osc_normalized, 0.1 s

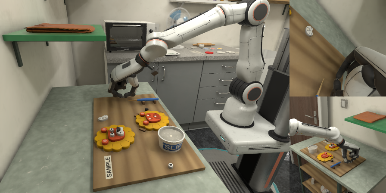R 671 -8 25, 2 -26 -96, 100 0 2, 0, tips 24 51 155, 26 79 157, 9 63 90, -14 59 81, -31 59 73. Base. Camera 664 759 391, -11 -90 -43, -99 11 4

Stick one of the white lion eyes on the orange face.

[-0.036, 0.063, 0.059, -0.001, 0.000, 0.028, 1.00, 0.000, 0.000, 0.000, 0.000, 0.000, 0.000, 0.000, 0.000, 0.000, -0.001, 0.009, -0.004, 0.000, 0.000, 0.000, 0.000, 0.000, 0.000]
